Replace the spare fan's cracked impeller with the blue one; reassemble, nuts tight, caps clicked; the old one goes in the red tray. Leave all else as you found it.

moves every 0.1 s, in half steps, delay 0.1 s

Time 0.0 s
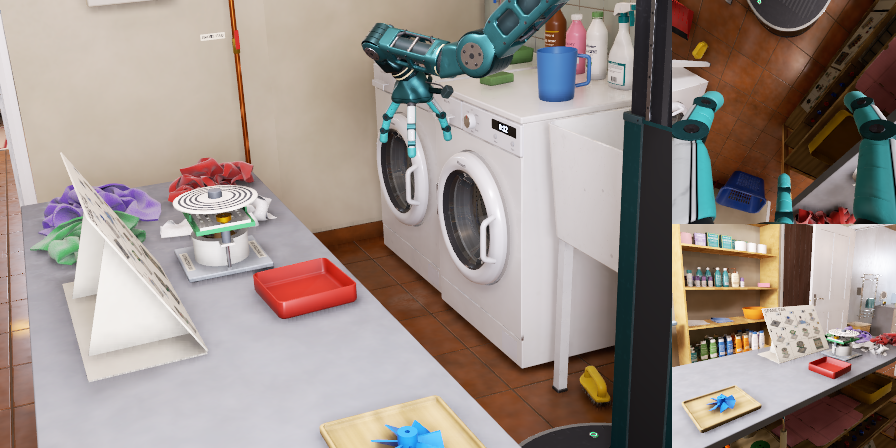C520 R536635746500600500407500463148t500416653i573542653m427542653e568578695

hold
B504500498
B514500494
B527500488
B540499482
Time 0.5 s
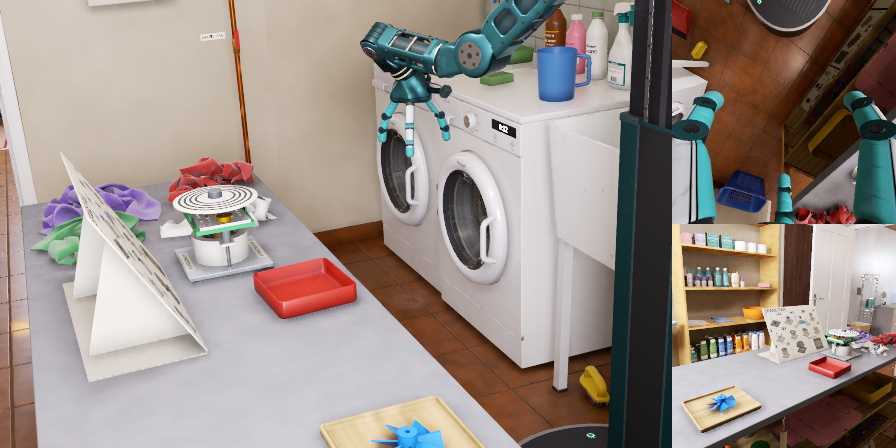C520 R533634746499600500406499465148t500416653i573542653m427542653e563578694

B550499478
B558499476
B561499474
R502500501 B561498472
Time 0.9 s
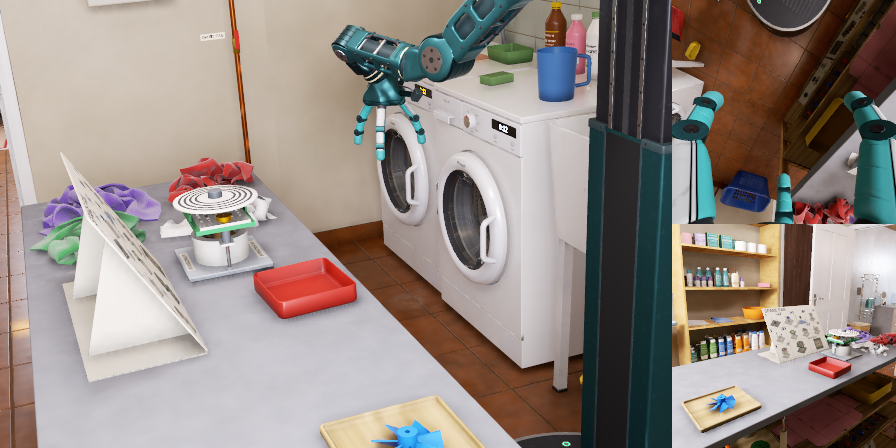C520 R515635744500600500404500471148t500416653i573542653m427542653e543578691

B559498474
B553499478
B543499483
R501500498 B531499486
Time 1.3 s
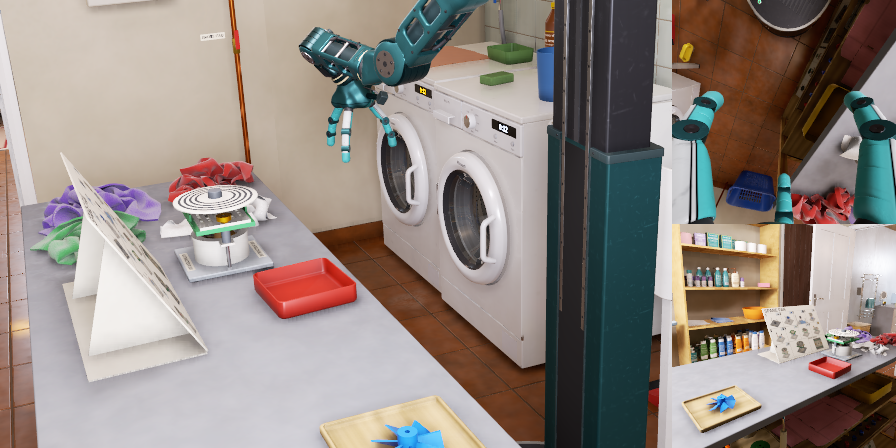C520 R499635745500600500402500478148t500416653i573542653m427542653e524578689

B518500492
hold
hold
hold
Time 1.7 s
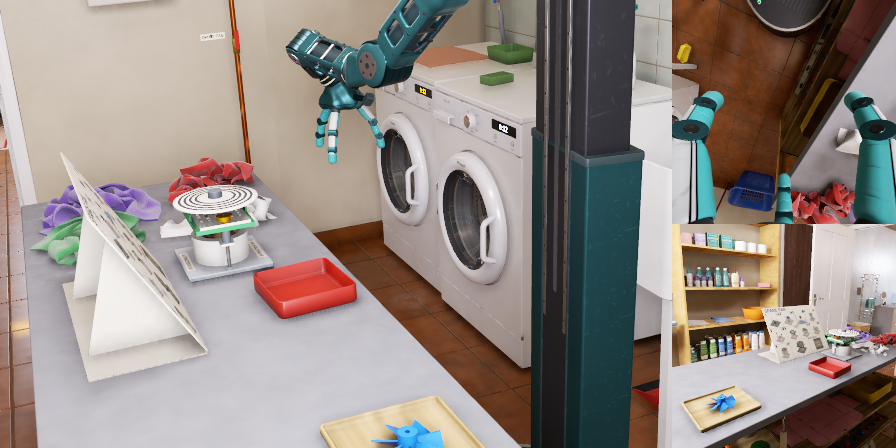C520 R497635745500600500402500480148t500416653i573542653m427542653e520578689

hold
hold
R485500490500494500500t500502500i499499500m501499500
R479498479500488500500t500507500i494497500m506497500
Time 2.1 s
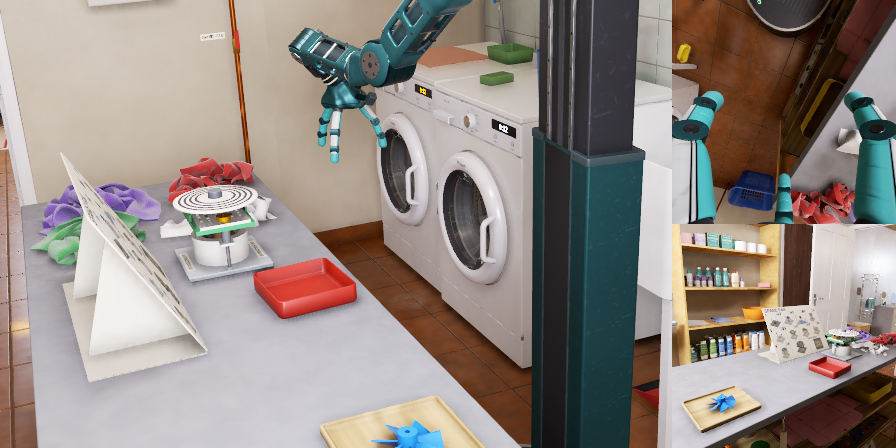C520 R496635744500600500402500478148t500416653i573542653m427542653e520578688

R465494461500478500500t500512500i490494500m510494500
R451492446500470500500t500511500i490494500m510494500
R441492437500466500500t500509500i491495500m509495500
R438492435500466500500t500506500i491495500m509495500
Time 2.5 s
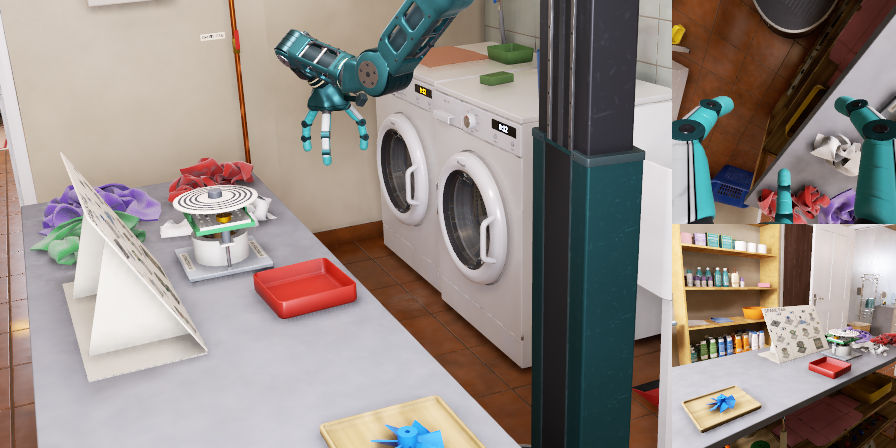C520 R486633734500600500409500459125t500429653i561535653m439535653e517582680

R438490435500464500500t500504500i491495500m509495500
R439488436500464500500t500505500i491495500m509495500
R442488436500464500500t500507500i491495500m509495500
R440490434500464500500t500508500i491495500m510495500
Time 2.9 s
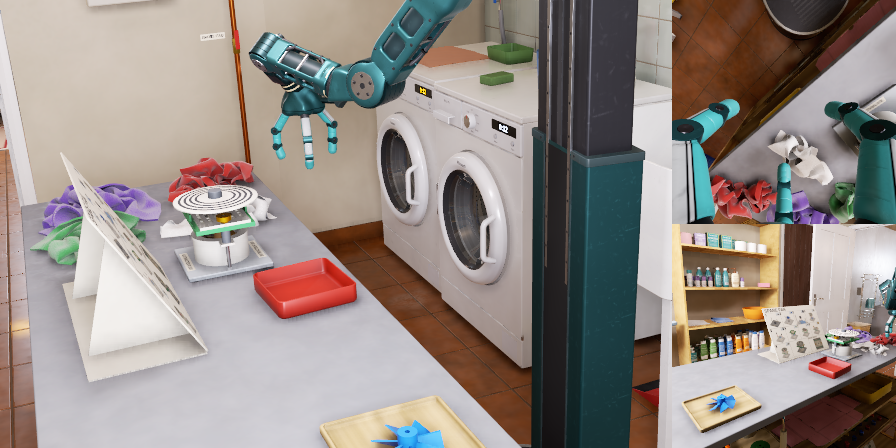C520 R473631720500600501424501436104t500436653i551529653m449529653e513584671

R439490433500464500500t500508500i490494500m510494500
R440490432499466502500t500508500i490494500m510494500
R440490432499466502500t500508500i490494500m510494500
R440492434500464500500t500508500i490494500m510494500
